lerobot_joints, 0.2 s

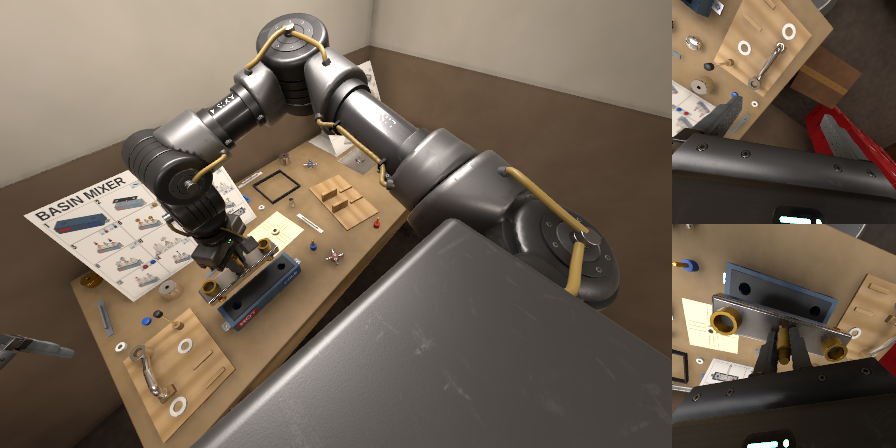R joints 103 4 -107 106 -71 9 152, 451 -32 164, -1 0 -100, -63 78 0, 17. L joints 127 44 -126 134 -66 13 -150, 401 301 232, 0 0 -100, -58 81 0, 110. Torso joints 755. Base. Camera 108 -47 643, 47 -40 -79, -65 -76 0
{"right_j1.pos": 103.4, "right_j2.pos": 4.4, "right_j3.pos": -106.9, "right_j4.pos": 105.9, "right_j5.pos": -71.0, "right_j6.pos": 8.8, "right_j7.pos": 152.0, "right_grip.pos": 16, "left_j1.pos": 127.4, "left_j2.pos": 43.9, "left_j3.pos": -126.3, "left_j4.pos": 134.2, "left_j5.pos": -65.8, "left_j6.pos": 12.7, "left_j7.pos": -150.0, "left_grip.pos": 100, "t1.pos": 754.7, "forward.pos": 0.0, "left.pos": 0.0, "turn_left.pos": 0.0}

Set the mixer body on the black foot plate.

{"right_j1.pos": 102.5, "right_j2.pos": 3.9, "right_j3.pos": -107.7, "right_j4.pos": 105.8, "right_j5.pos": -70.5, "right_j6.pos": 7.5, "right_j7.pos": 152.7, "right_grip.pos": 8, "left_j1.pos": 127.5, "left_j2.pos": 43.9, "left_j3.pos": -126.3, "left_j4.pos": 134.4, "left_j5.pos": -65.7, "left_j6.pos": 12.6, "left_j7.pos": -149.8, "left_grip.pos": 100, "t1.pos": 755.0, "forward.pos": 0.0, "left.pos": 0.0, "turn_left.pos": 0.0}
